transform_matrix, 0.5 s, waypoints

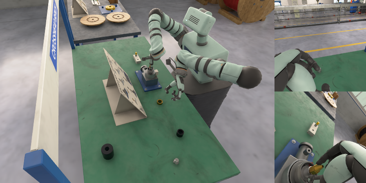R 424 -15 156, 0 0 -100, -23 -97 0, 13, tips 13 21 104, 13 57 105, 6 37 62. L 474 344 239, 66 9 -74, 13 -99 0, 20, tips 14 -17 90, 14 -62 91, 5 -37 62. Base. Camera 799 834 849, -22 -67 -71, -95 30 1
right matrix: 0.973 -0.232 -0.004 0.424 -0.232 -0.973 0.005 -0.015 -0.005 -0.004 -1.000 0.156; gripper: 0.013; thumb: 0.013 0.021 0.104; index: 0.013 0.057 0.105; middle: 0.006 0.037 0.062
left matrix: 0.738 0.133 0.662 0.474 0.101 -0.991 0.087 0.344 0.667 0.002 -0.745 0.239; gripper: 0.020; thumb: 0.014 -0.017 0.090; index: 0.014 -0.062 0.091; middle: 0.005 -0.037 0.062
base: 0.000 0.000 0.000

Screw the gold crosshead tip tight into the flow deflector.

right matrix: 0.579 0.815 -0.004 0.425 0.816 -0.579 0.003 -0.016 0.000 -0.005 -1.000 0.156; middle: 0.005 0.037 0.061
left matrix: 0.738 0.133 0.662 0.474 0.100 -0.991 0.088 0.343 0.667 0.001 -0.745 0.239; middle: 0.005 -0.037 0.063
